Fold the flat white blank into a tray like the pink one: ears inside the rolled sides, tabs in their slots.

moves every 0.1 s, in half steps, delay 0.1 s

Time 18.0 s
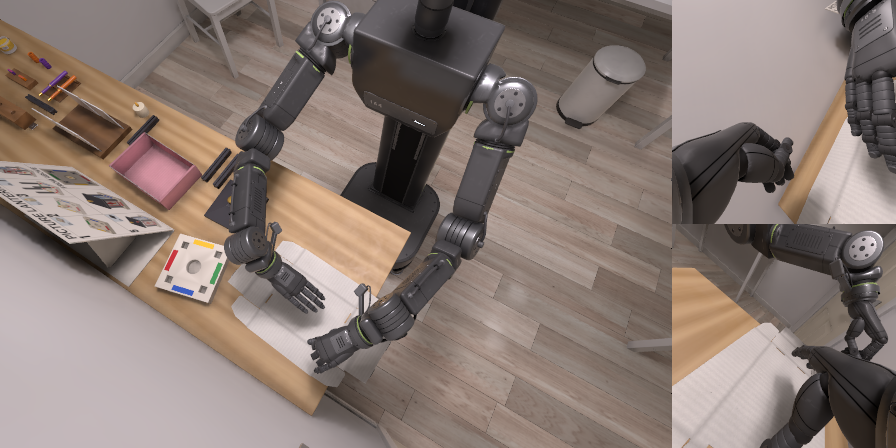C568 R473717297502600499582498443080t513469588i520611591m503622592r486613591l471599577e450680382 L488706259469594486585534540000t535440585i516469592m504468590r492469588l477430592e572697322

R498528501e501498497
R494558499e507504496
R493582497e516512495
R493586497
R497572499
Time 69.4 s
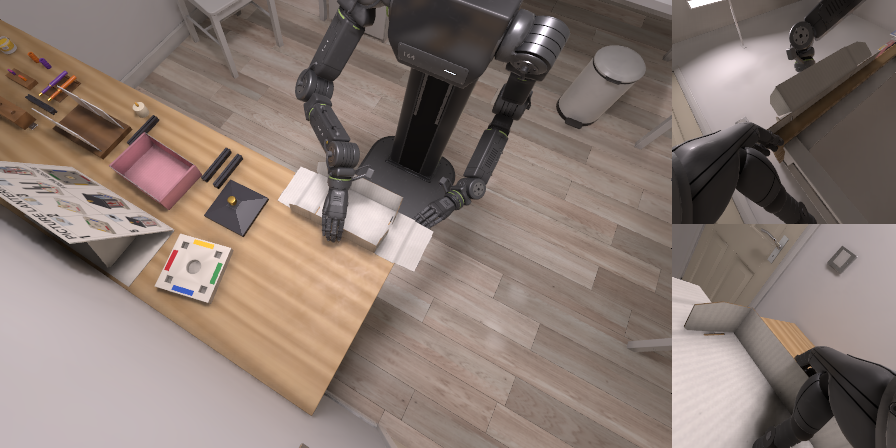C568 R499729342496597476484476404080t512490602i517582606m503590606r489590602l476587586e481706445 L559751351434558452548581534080t512510603i518411604m503410606r489410602l477412586e633717437

Rt502504501 L498450489500508500500e549492469
Rt500504501i500498500 L505442490502518499500
Rt504503501 L506436487502530499500
L505436482502542496500
Rt503503501i500497501 L503436479502554496500m500499499
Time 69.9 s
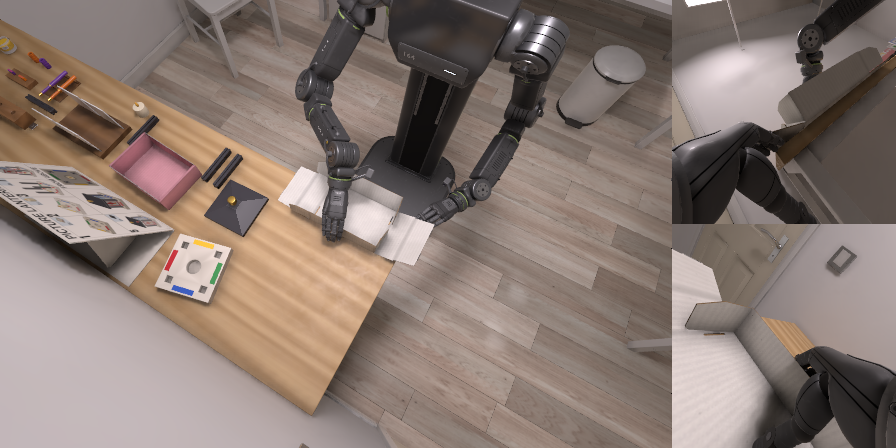C568 R499729342496597477484476404080t512490602i517582606m503590606r489590602l476587586e481706445 L559740348430559460552580529080t512510603i518411604m504411606r489410602l477412586e647714424

Rt504503501i500496501 L498436478503562493500
L493434478502566492500e552442339
L485438481501558490500e530446356
Rt503503501 L477440486501546490500
Rt502504501 L466446491501532490500i500497499
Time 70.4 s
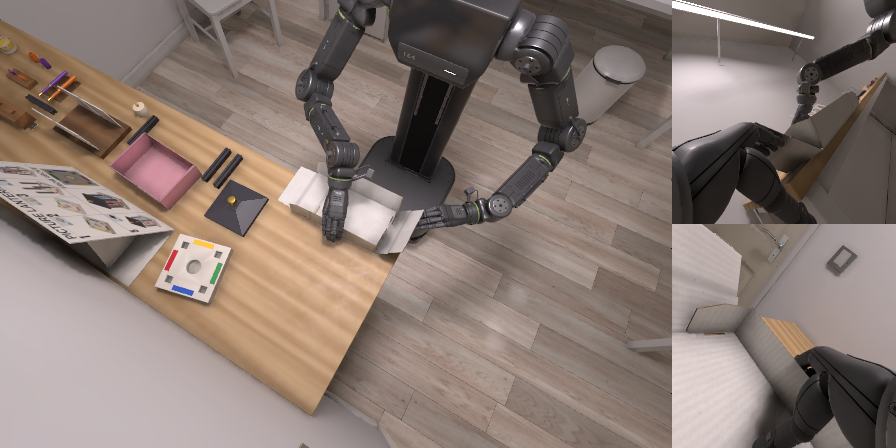C568 R499729342496597477484477404080t512490602i517580606m503590606r489590602l476587586e481706445 L557728344423564493564577506080t512510603i518413605m504410605r489410602l477412586e658704394

Rt500504501 L456450497501520490500
Rt504503501 L462464500500512493500i500497499
L478480502500506496500
Rt501504501 Li500498499
Rt504503502
